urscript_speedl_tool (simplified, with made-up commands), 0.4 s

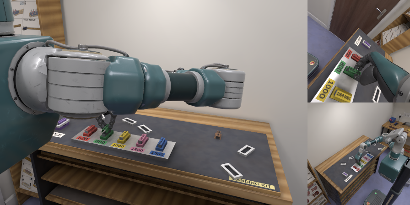R -172 385 767, 0 100 0, -95 0 32, 11, tips 15 31 124, 24 56 126, 7 58 126, -10 42 58, -22 41 52. Base. Camera 456, 0 36 93, 100 -1 0

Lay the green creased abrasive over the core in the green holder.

speedl(in_tool([-0.003, 0.000, 0.006, -0.03, 0.01, 0.12]), a=5)
rq_move(255)
set_thumb([0.000, 0.000, 0.000])
set_index([0.000, 0.000, 0.000])
set_middle([0.000, 0.000, 0.000])
set_ring([0.000, 0.000, 0.000])
set_little([0.000, 0.000, 0.000])
set_base([0.000, 0.000, 0.000])
